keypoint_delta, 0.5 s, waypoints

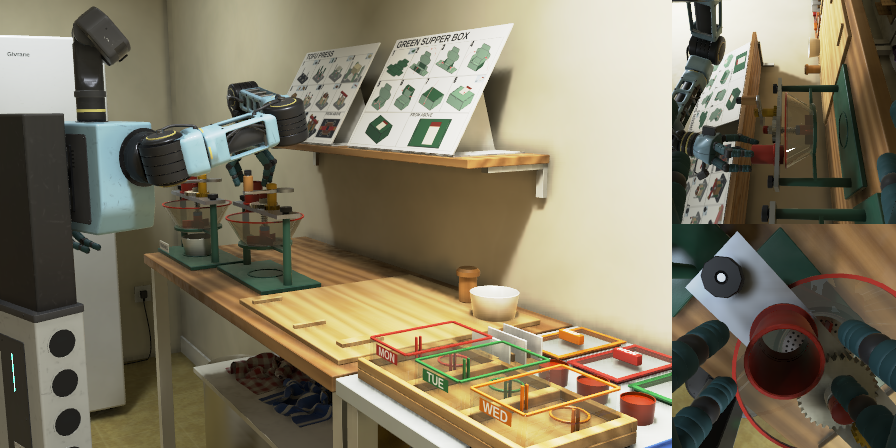R -220 193 1921, 6 98 17, 97 -1 -26, 59, tips 19 -37 131, 19 37 131, -19 37 131, -19 -37 131. L -636 293 1852, 88 -3 -48, 4 100 1, 112, tips 19 66 131, 19 -66 131, -19 -66 131, -19 66 131. Base. Camera 448, 0 16 99, 100 1 0

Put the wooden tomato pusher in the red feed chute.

R509407488500501507509499500t500497500i500503500m500503500r500497500 L500500500499500500499500500 B500500500
